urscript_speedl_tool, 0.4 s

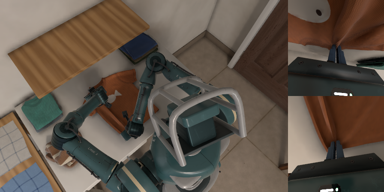R -73 1095 317, -20 95 22, 74 0 67, 5. L -295 1093 537, -42 79 45, -74 -1 -68, 5. Base. Camera 1891, 1 90 43, 100 -1 0

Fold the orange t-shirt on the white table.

speedl(in_tool([0.007, 0.024, -0.039, -0.02, 0.00, 0.01]), a=5) # right
rq_move(240) # right
speedl(in_tool([-0.034, -0.033, -0.035, 0.03, -0.02, -0.02]), a=5) # left
rq_move(239) # left
set_base([0.000, 0.000, 0.000])
